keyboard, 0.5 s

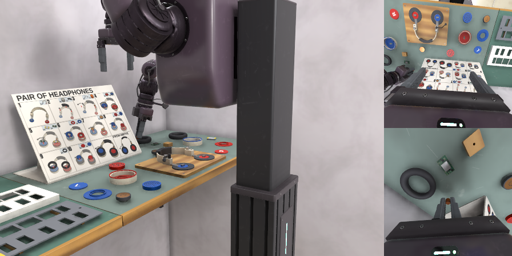R -230 325 1499, -23 97 -9, 42 1 -91, 12. L -246 34 1209, 0 100 0, -56 0 -83, 110. Base. Camera 375, 0 20 98, 100 1 0

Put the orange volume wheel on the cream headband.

R> d58 r14 s37 q52 x12
